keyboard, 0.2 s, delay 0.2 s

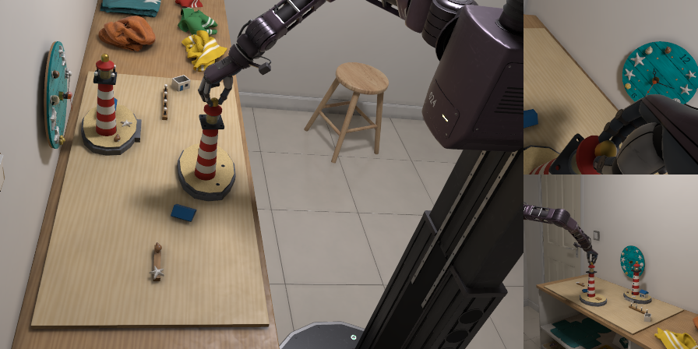R 11 752 1150, 1 100 0, -96 1 -29, 13, tips 12 28 104, 20 52 105, 5 54 105, -9 35 48, -18 34 43. Base. Camera 1032, 11 64 76, 99 -17 0

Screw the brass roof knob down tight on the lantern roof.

> a1 e21 x12 thumb 0 2 0 index 0 -1 0 middle 0 -1 0 ring 0 1 -1
